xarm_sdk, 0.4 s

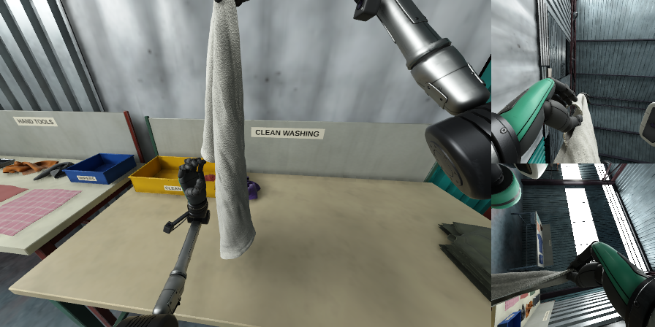R 447 74 1499, 12 87 -48, -79 38 48, 0, tips 14 39 125, 19 51 126, 4 50 126, -13 47 122, -28 49 109. L 466 175 1170, -47 -54 69, -44 -53 -72, 30, tips 15 -24 124, 21 -69 125, 4 -69 125, -13 -70 122, -28 -72 109. Base. Head 6 24. Camera 122 9 1391, 88 9 -47, 10 -100 -1
right.set_servo_cartesian([446.8, 74.0, 1499.3, 135.1, 47.2, -151.7])
right.set_gripper_position(0)
right.move_thumb(13.8, 38.8, 125.1)
right.move_index(19.0, 51.4, 125.8)
right.move_middle(4.1, 49.8, 126.3)
right.move_ring(-12.6, 46.9, 121.8)
right.move_little(-28.1, 49.1, 109.3)
left.set_servo_cartesian([466.4, 174.7, 1169.7, -46.1, 0.7, 139.5])
left.set_gripper_position(262)
left.move_thumb(15.0, -24.5, 124.4)
left.move_index(21.2, -68.8, 125.5)
left.move_middle(3.9, -69.4, 125.4)
left.move_ring(-12.9, -69.9, 121.8)
left.move_little(-28.1, -72.0, 108.9)
base.move(0.0, 0.0, 0.0)
head.move(5.6, 24.1)

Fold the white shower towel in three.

right.set_servo_cartesian([444.4, 78.2, 1500.8, 135.1, 47.3, -151.7])
right.move_thumb(17.5, 63.1, 115.4)
right.move_index(19.4, 36.9, 119.8)
right.move_middle(4.7, 42.8, 122.6)
right.move_ring(-12.6, 47.6, 121.8)
right.move_little(-28.0, 49.4, 109.3)
left.set_servo_cartesian([472.6, 173.1, 1171.9, -45.2, 0.8, 134.3])
left.set_gripper_position(265)
left.move_thumb(15.3, -23.8, 124.4)
left.move_index(21.2, -69.0, 125.5)
left.move_middle(3.9, -69.0, 125.6)
left.move_ring(-12.9, -69.8, 121.9)
left.move_little(-28.0, -71.8, 108.9)
base.move(0.1, 0.0, 0.0)
